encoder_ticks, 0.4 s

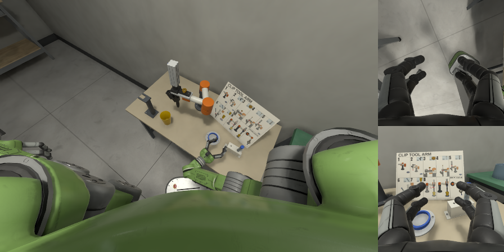R joints -58 -28 49 27 -23 -136 -83, 336 -222 882, 58 -82 0, -82 -58 -1, 60, tips 18 -37 146, 18 38 146, -18 37 147, -18 -38 147. L joints 66 -1 84 34 106 164 156, 266 616 1119, 0 0 -100, 44 -90 0, 65, tips 18 40 146, 18 -40 146, -18 -40 146, -18 40 146. Torso joints 823. Base. Camera 94 -3 1650, 45 -4 -89, -9 -100 0
1385,1726,2601,2353,1789,500,1101,60,18,-37,146,18,38,146,-18,37,147,-18,-38,147,2800,2041,3009,2439,3256,3910,3826,65,18,40,146,18,-40,146,-18,-40,146,-18,40,146,823,0,0,2048

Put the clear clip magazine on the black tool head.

1389,1725,2601,2354,1781,508,1096,60,18,-38,146,18,38,146,-18,38,147,-18,-38,147,2797,2035,3016,2440,3253,3912,3827,65,18,41,146,18,-41,146,-18,-41,146,-18,41,147,823,15,-11,1974
